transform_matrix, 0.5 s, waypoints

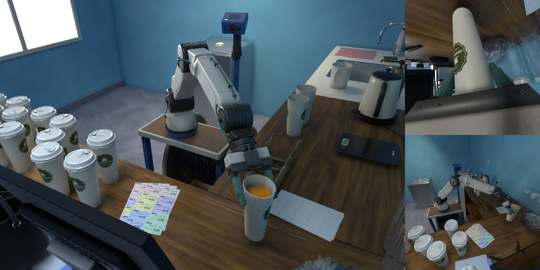R 849 638 163, 52 56 -64, -73 68 0, 74. Camera 1416 825 689, -74 -45 -50, -51 86 -2
matrix: -0.436 -0.733 0.521 0.849 -0.475 0.680 0.559 0.638 -0.764 -0.004 -0.645 0.163; gripper: 0.074

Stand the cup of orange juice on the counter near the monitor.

matrix: -0.435 -0.735 0.520 0.849 -0.475 0.678 0.561 0.639 -0.765 -0.004 -0.644 0.150; gripper: 0.072
